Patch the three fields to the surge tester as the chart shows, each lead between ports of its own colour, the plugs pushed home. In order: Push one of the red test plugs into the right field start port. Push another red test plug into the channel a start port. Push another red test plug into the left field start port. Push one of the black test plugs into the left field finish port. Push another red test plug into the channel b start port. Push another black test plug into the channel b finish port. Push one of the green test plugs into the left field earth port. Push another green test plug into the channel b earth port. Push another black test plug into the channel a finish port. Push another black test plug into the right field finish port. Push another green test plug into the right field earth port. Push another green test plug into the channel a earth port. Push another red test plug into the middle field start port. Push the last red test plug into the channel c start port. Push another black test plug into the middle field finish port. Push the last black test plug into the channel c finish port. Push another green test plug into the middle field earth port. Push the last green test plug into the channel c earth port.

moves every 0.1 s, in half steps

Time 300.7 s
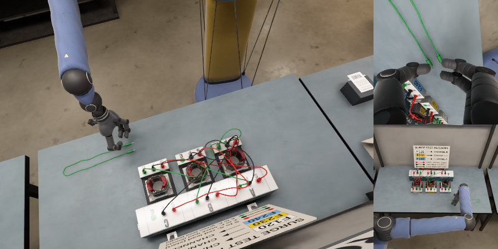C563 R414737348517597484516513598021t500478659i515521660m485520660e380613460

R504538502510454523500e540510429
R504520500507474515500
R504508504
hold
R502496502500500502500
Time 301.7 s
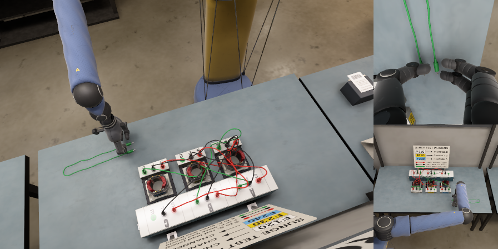C563 R414746348506600494484507598021t500478659i515521660m485520660e386614451

R504524502t500499500i500499500m500499500
R504518504t500502499i500498499m500498499
R504512502t500500501i500499500m500500501
R502506502
hold
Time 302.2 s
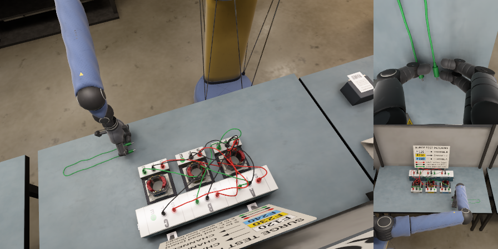C563 R414752348506600492485508598018t500479659i515519660m485519660e386616451

R502498502
Rt500504500i500496501m500495500
Rt500505499i500495500
Rm500494499
Rt500504500i500495500m500494499
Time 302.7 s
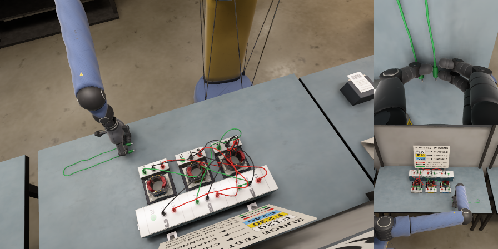C563 R414752348506600492485509598010t500483658i515515660m485515660e386617451

Ri500495500m500494499
Rt500498500m500501500
Ri500495500m500502500
Rt500503498i500499499m500498499
R502496502i500499499m500496499
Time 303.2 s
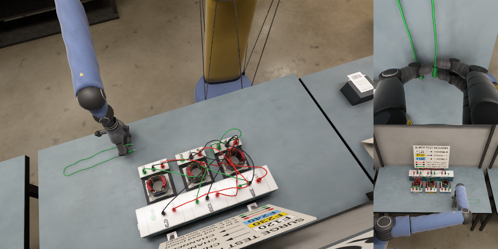C563 R414752348506600492485509598007t500482658i515509660m485513660e386617451

R502490502
R502482502t500503499
R502472504t500503499m500497499
R502464504t500504499i500498499m500496499
R502458502t500504498m500496498
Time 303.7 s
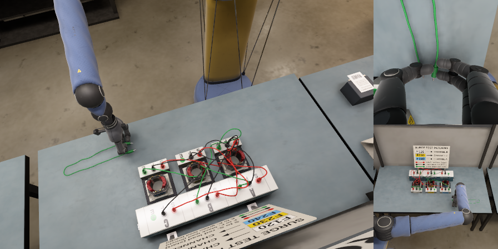C563 R414747349506600492485509598004t500485658i515510660m485512660e385615452

R502458502t500505498i500497499m500495498
R502472502t500506497i500496498
Rm500494497
Rt500507497i500496498
Rt500507496i500495498m500493497
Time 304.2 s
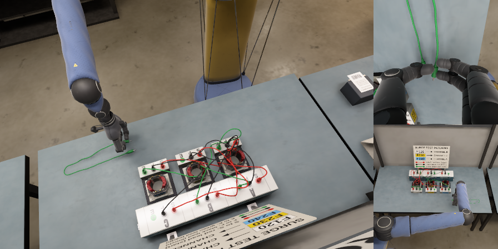C563 R414742348506600492485509598003t500485659i515510660m485512660e384613453

R504494502498502500500t500508496
R510484503493518493500t500508495i500494497m500492496
R520474504487540483500t500509495
R530466504484562471500i500493497m500491496
R542464503483578462500t500510494i500493496m500491495
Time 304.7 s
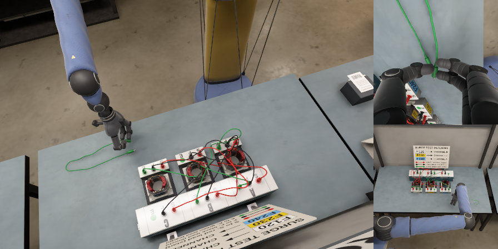C563 R418738348514597482514516598003t500486659i515510660m485512661e379613462

R550468498486584455500
R557472495490586449500
R561476493495584445500
R563480493499580440500
R565482491503576436500
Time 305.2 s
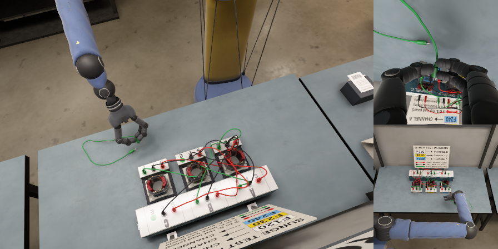C563 R434731346532585458583497556003t500485659i515509660m485511661e373612477

R565482491508574432500
R569482490512570429500
R569484488514568427500e500508500
R567484486518564423500
R566482481521560421500
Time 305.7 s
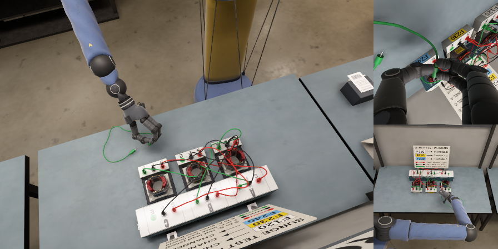C563 R452727341547566441578438494003t500485659i515509660m485511661e372614480

R566488483523554420500
R564488483525552416500
R558490483527548414500
R558494481527544414500
R554496478527540412500
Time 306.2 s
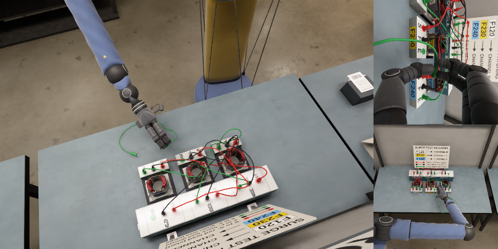C563 R468724336558541430503413451003t500485659i515509660m485511661e375623475

R550500478530538410500e525562468
R544502478530534410500
R540506477528530410500
R534520481527526414500
R528528482525522422500
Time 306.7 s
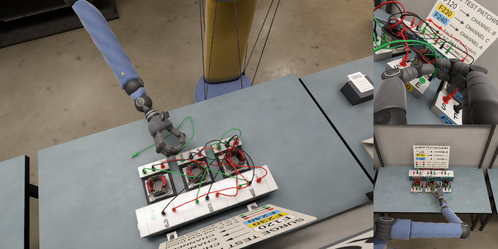C563 R479726329558515420430460441003t500485659i515509660m485511661e383642468

R519530486517518439500e540578481
R513526491511512459500
R506512497504506480500
R504504502500504494500
R502496502
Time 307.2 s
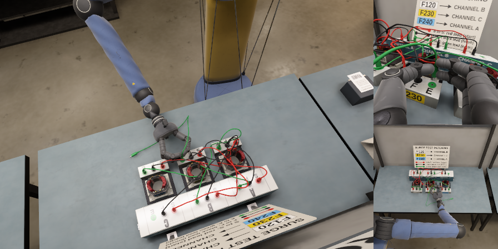C563 R482731326554504416416491446003t500485659i515509660m485511661e388653466

hold
hold
hold
hold
R502506502502500498500t500514491i500490494m500487493
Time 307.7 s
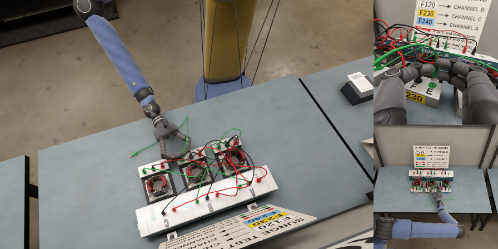C563 R482731326553504416416491446003t500485659i515509660m485511661e389653466

R502514502504500496500t500515490i500489493m500486492
R502512504
R502508502
R502506502t500516490
R502506502
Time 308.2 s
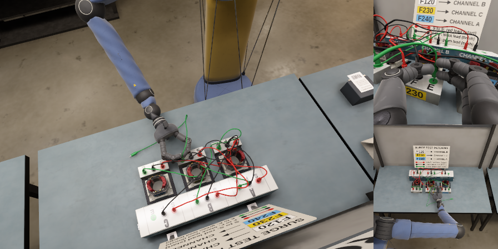C563 R482735326553505416416494446002t500486659i515509660m485512661e390655466

R502506504
R502508504
R500512504
R500516504
R500518504
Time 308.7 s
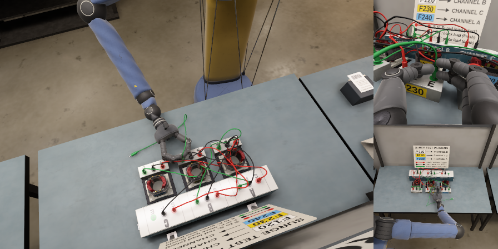C563 R482737326554504416416494446002t500486659i515509660m485511661e391657465

R500518504
R500520504
R500518502500500500500
hold
R500512504
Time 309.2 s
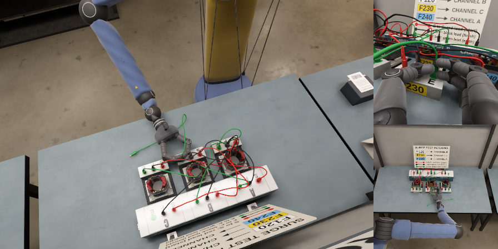C563 R482738326554504416416494446002t500486659i515509660m485511661e392659465

R500508504
R500502504
hold
hold
Rt500514491i500490494m500488493
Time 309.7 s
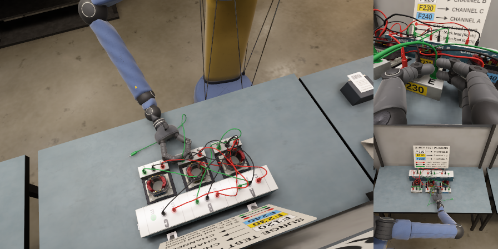C563 R482738326554504416416494446002t500486659i515509660m485511661e391658466

Rt500505495i500498497m500496496
Rt500496500i500508500m500506499
Rt500492501i500511500m500509499
Rt500491501i500512501m500510500
Rt500494500i500506501m500509501
